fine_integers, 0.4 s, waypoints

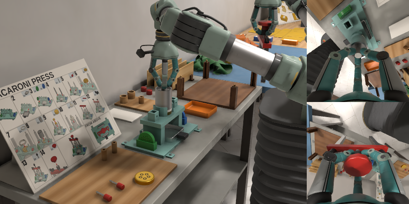R 275 -297 337, 0 0 -100, 24 97 0, 20, tips 0 -18 145, 15 10 145, -16 9 146. L 544 44 203, 0 0 -100, 99 -12 0, 13, tips 0 15 147, 12 -7 147, -13 -7 147. Base. Camera 102 1189 620, 36 -86 -37, -92 -39 0
27451,-29688,33734,-3791,-31164,-66,2026,0,-1847,14546,1523,950,14542,-1552,905,14554,54439,4424,20327,-23485,-20831,-31,1339,0,1550,14694,1224,-671,14717,-1278,-712,14691,0,0,0

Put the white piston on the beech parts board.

27450,-29645,33984,-3793,-31168,-67,3623,0,1762,12038,-2477,-1750,10342,2542,-1687,10256,54438,4474,22205,-23497,-20842,-5,31,0,250,14094,-276,129,13817,23,88,13891,-12,-6,2
